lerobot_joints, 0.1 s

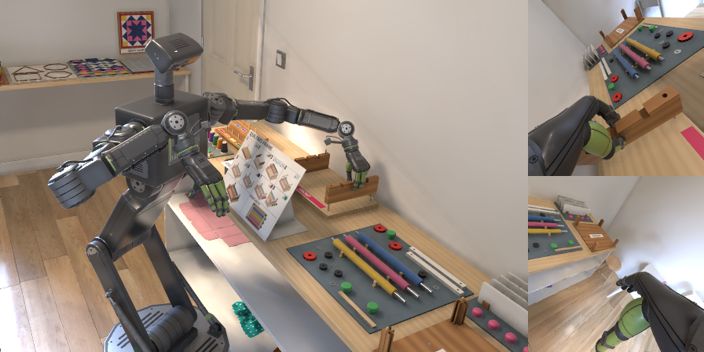R joints 96 69 -63 129 -101 97 -119, 402 -268 1171, 0 0 -100, 100 -8 0, 96, tips 15 -12 123, 21 106 124, 4 106 125, -13 107 122, -28 104 102. L joints 57 70 -62 54 113 -58 -58, 509 555 918, 0 1 -100, -88 48 0, 16, tips 15 -30 124, 23 -60 125, 7 -60 124, -10 -43 56, -22 -42 51. Torso joints 463. Base. Camera 1130 -1258 1857, -44 78 -44, 85 52 6
{"right_j1.pos": 95.7, "right_j2.pos": 69.3, "right_j3.pos": -62.6, "right_j4.pos": 129.4, "right_j5.pos": -101.3, "right_j6.pos": 97.4, "right_j7.pos": -119.5, "right_grip.pos": 100, "right_thumb_x.pos": 15.0, "right_thumb_y.pos": -12.1, "right_thumb_z.pos": 123.1, "right_index_x.pos": 21.1, "right_index_y.pos": 105.7, "right_index_z.pos": 124.2, "right_middle_x.pos": 4.0, "right_middle_y.pos": 106.3, "right_middle_z.pos": 125.3, "right_ring_x.pos": -12.5, "right_ring_y.pos": 106.7, "right_ring_z.pos": 121.6, "right_little_x.pos": -28.2, "right_little_y.pos": 104.4, "right_little_z.pos": 102.2, "left_j1.pos": 57.4, "left_j2.pos": 69.7, "left_j3.pos": -61.7, "left_j4.pos": 54.3, "left_j5.pos": 113.4, "left_j6.pos": -57.8, "left_j7.pos": -57.6, "left_grip.pos": 16, "left_thumb_x.pos": 15.1, "left_thumb_y.pos": -29.6, "left_thumb_z.pos": 124.2, "left_index_x.pos": 23.4, "left_index_y.pos": -59.9, "left_index_z.pos": 125.4, "left_middle_x.pos": 6.8, "left_middle_y.pos": -60.5, "left_middle_z.pos": 124.4, "left_ring_x.pos": -10.0, "left_ring_y.pos": -43.0, "left_ring_z.pos": 55.8, "left_little_x.pos": -22.0, "left_little_y.pos": -41.6, "left_little_z.pos": 50.7, "t1.pos": 462.9, "forward.pos": 0.0, "left.pos": 0.0, "turn_left.pos": 0.0}

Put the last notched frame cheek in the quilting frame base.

{"right_j1.pos": 95.8, "right_j2.pos": 69.3, "right_j3.pos": -62.5, "right_j4.pos": 129.4, "right_j5.pos": -101.1, "right_j6.pos": 97.6, "right_j7.pos": -119.6, "right_grip.pos": 100, "right_thumb_x.pos": 14.9, "right_thumb_y.pos": -12.0, "right_thumb_z.pos": 123.1, "right_index_x.pos": 21.1, "right_index_y.pos": 105.6, "right_index_z.pos": 124.3, "right_middle_x.pos": 3.9, "right_middle_y.pos": 106.3, "right_middle_z.pos": 125.3, "right_ring_x.pos": -12.6, "right_ring_y.pos": 106.7, "right_ring_z.pos": 121.6, "right_little_x.pos": -28.2, "right_little_y.pos": 104.3, "right_little_z.pos": 102.2, "left_j1.pos": 56.3, "left_j2.pos": 68.3, "left_j3.pos": -63.8, "left_j4.pos": 52.1, "left_j5.pos": 115.9, "left_j6.pos": -55.6, "left_j7.pos": -60.4, "left_grip.pos": 1, "left_thumb_x.pos": 17.2, "left_thumb_y.pos": -41.9, "left_thumb_z.pos": 121.6, "left_index_x.pos": 22.7, "left_index_y.pos": -52.9, "left_index_z.pos": 123.4, "left_middle_x.pos": 6.5, "left_middle_y.pos": -56.2, "left_middle_z.pos": 122.5, "left_ring_x.pos": -10.1, "left_ring_y.pos": -43.2, "left_ring_z.pos": 55.7, "left_little_x.pos": -21.5, "left_little_y.pos": -41.6, "left_little_z.pos": 51.0, "t1.pos": 461.9, "forward.pos": -0.1, "left.pos": 0.0, "turn_left.pos": 0.0}
